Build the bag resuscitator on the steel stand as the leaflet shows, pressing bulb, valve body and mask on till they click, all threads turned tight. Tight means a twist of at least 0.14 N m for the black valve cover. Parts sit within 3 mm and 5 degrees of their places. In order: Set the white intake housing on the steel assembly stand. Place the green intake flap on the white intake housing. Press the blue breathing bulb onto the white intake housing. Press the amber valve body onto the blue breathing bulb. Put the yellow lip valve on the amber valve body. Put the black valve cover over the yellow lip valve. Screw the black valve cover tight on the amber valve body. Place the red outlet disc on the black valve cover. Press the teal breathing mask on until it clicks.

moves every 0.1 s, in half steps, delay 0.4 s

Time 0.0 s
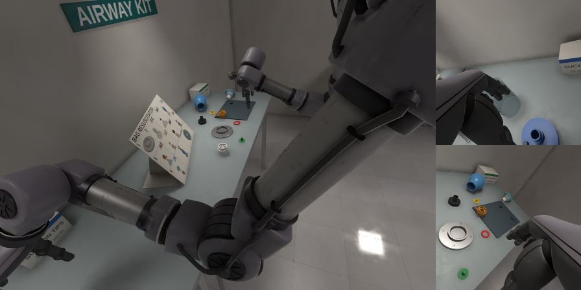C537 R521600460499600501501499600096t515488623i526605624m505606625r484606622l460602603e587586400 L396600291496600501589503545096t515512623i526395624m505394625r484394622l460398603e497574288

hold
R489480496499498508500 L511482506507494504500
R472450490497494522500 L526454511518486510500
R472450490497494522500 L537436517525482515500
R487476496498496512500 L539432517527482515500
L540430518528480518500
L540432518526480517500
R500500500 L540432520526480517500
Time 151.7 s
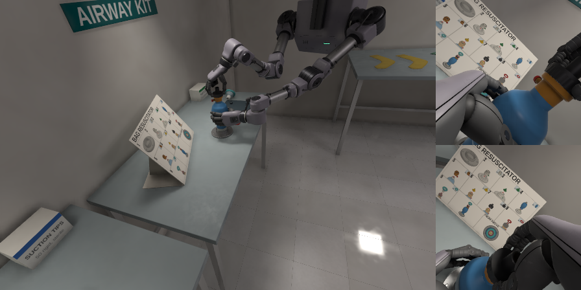C537 R487603497500600500400500496046t514515625i523576625m505575626r488542556l472540551e567597541 L488629494451516586587501549087t515506625i525405627m505404626r485405623l463410608e603597497

Rt510528494i499487498 Li501524501m498519499r498507501
R500498500 Li501524501m498519498r498507501
Rt513528494 Li501524501m498519498r498507501
Rt512525495i499488498m500486496 Lt504462502i500522501m499517499r499506501
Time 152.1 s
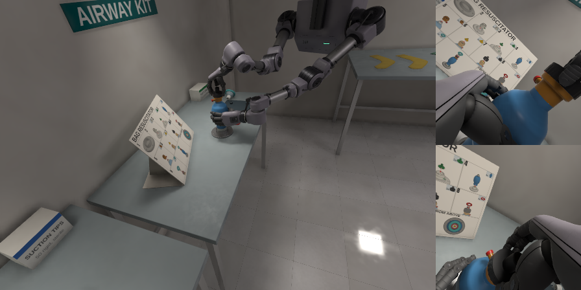C537 R487603496499600500418499557046t509515624i523576625m505576626r488543556l472540551e563585535 L488629495452516586587500549087t514506625i525405627m505404626r485405622l463410608e603597497

Rt505512499i499495499m500494498 Lt502483503i501510501m499508500r499503500
Rt499500500i500501500m500501500 Lt500501500i500500501m500500501r500500499
Rt499500500 Lm500499500r500499500l500499500
Rt499500500i500501500m500501500 Li500500501
Rt501500500i500501500 Lt500499500i500501500m500500499r500499501l500499500
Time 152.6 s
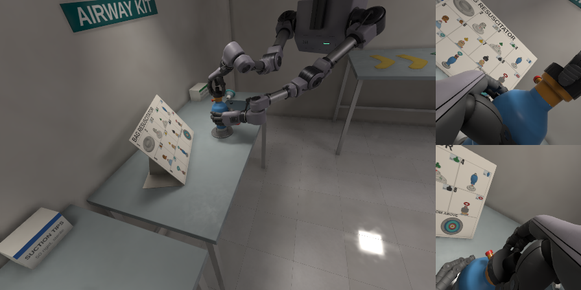C537 R487603496499600501418499557046t510515624i523576625m505576626r488543556l472540551e563584535 L488628494452516587588500548087t514506625i525404626m505403626r485405623l463410608e603597496

Rt500499500i500502500m500501500 Lt501500500i500501500m500499500r500498500l500498499
Rt502495500i501505500m500506500r500499502l500499501 Lt501504498i500496499m500493500r499493500l499495498
Rt504492500i501508500m500510499r500499505l500499504 Lt501509495i501489495m500488497r499488497l498491496
Rt505492500i501510500m500511499r500497506 Lt501513492i502483491m500486495r499486495l497487494
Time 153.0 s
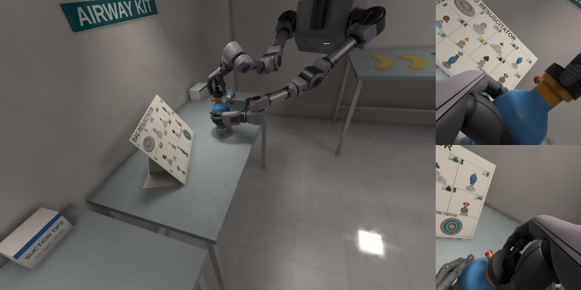C537 R487602496499600500419499558050t509513624i523578626m505578626r488543556l472540551e562583535 L488629494452515586587500549093t514509624i525401626m505402626r485403622l463409608e603597497

Rm500507499r500498506l500499505 Lt500513494i502479486m500487493r499488494l497487492
Rt502498500m500502500r500499505l500499504 Lt500510497i501487491m500490494r499489494l497486490
Ri500501500r500500504l500499504 Lt500506499i501495497
Rt501500500l500499503
